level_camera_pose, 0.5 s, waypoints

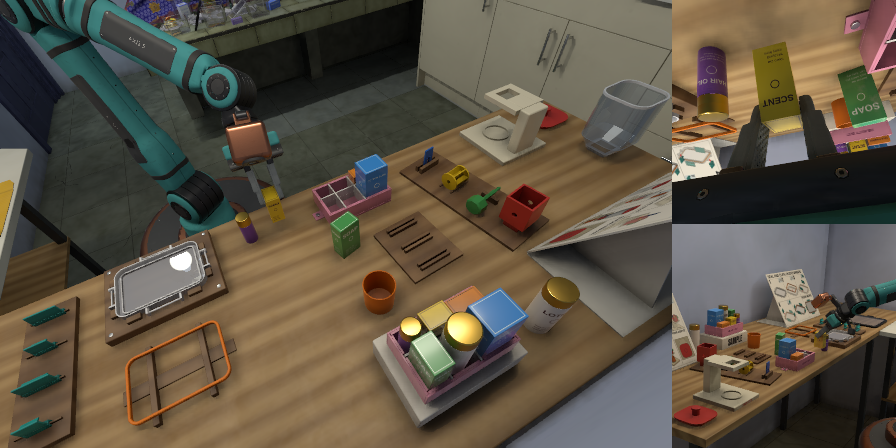R -184 469 493, 26 74 -61, 92 0 39, 29. Camera 1361, -7 76 65, 100 10 0
R454617373526574439592500539029

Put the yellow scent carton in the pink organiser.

R459612375536574443585500553025
